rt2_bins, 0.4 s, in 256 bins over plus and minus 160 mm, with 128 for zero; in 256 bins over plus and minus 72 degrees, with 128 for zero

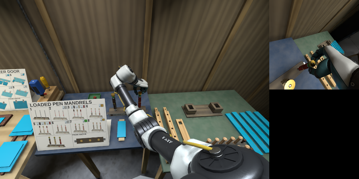R 538 -404 1006, 0 1 -100, -6 -100 -1, 24, tips 16 26 124, 24 66 125, 6 65 125, -10 42 56, -22 41 51. Base. Head -33 41. Camera 63 -50 1557, 63 -41 -66, -55 -84 0

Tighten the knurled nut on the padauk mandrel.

0 128 128 128 128 128 205 182 127 128 128 128 129 128 128 129 128 128 127 132 127 128 131 128 128 128 128 128
